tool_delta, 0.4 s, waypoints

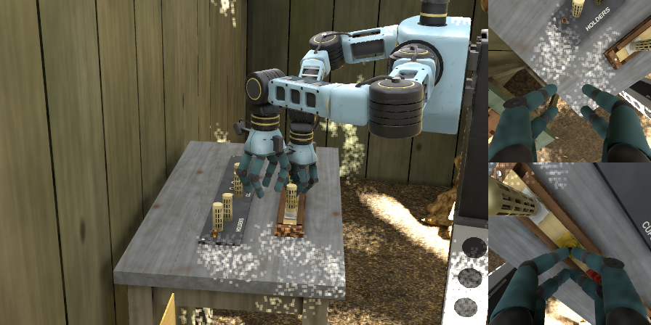R 148 679 1630, -2 100 -1, -66 -1 75, 2, tips 18 -8 129, 19 10 129, -19 6 129, -19 -6 129. L 48 554 1350, 0 100 0, 74 0 68, 34, tips 19 25 131, 19 -25 131, -19 -25 131, -19 25 131. Base. Camera 734, 0 35 94, 100 -1 0

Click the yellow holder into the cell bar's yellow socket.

R495504463500497500529t500483502i500515502m500519502r500480502 L545490498500500508488t500494499i500508499m500507499r500493499 B500500500
